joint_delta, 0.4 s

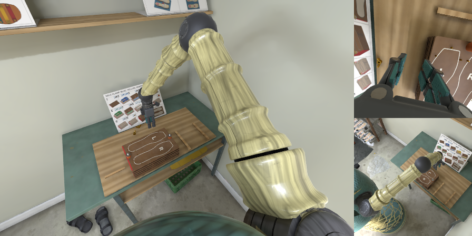R joints 116 11 18 83 -33 -40 117, 847 -181 148, -1 0 -100, -100 2 1, 42. Torso joints 790. Base. Camera 125 -36 845, 67 -32 -67, -43 -90 0

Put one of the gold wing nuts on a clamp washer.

R388459556300500415407500 B500500500
